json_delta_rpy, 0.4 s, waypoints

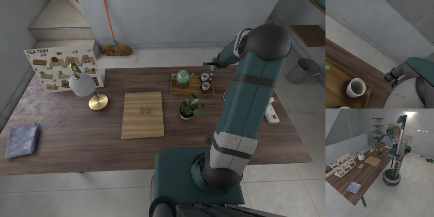R 659 -141 188, 0 0 -100, 97 -25 0, 72, tips 15 -12 123, 15 106 124, 6 44 74. Base. Head 0 60. Camera 7 173 848, 50 0 -87, 0 -100 0

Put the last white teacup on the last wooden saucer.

{"arm": {"position": {"x": 0.1, "y": 0.1, "z": 3.2}, "rotation": {"roll": 0.0, "pitch": 0.0, "yaw": -0.5}, "thumb": {"thumb_x": 0.0, "thumb_y": 0.2, "thumb_z": 0.2}, "index": {"index_x": 0.1, "index_y": 0.0, "index_z": 0.2}, "middle": {"middle_x": 0.0, "middle_y": 0.0, "middle_z": 0.1}}, "base": {"forward": 0.1, "left": 0.0, "turn_left": 0.0}}
